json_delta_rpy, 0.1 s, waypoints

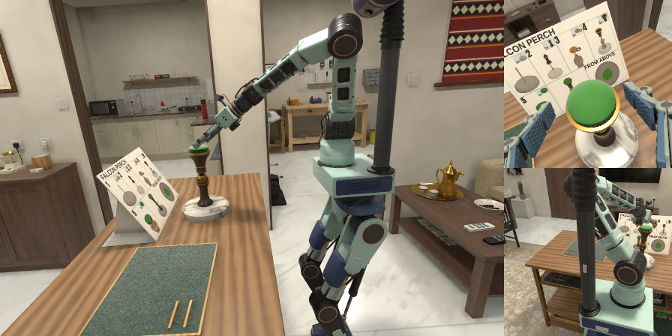R 558 -46 311, 76 -21 -62, -26 -96 0, 104. Camera 397 1028 525, -3 -95 -30, -100 5 -6

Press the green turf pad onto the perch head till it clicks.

{"arm": {"position": {"x": -26.6, "y": 6.7, "z": 25.7}, "rotation": {"roll": -0.2, "pitch": 0.3, "yaw": 0.1}}}
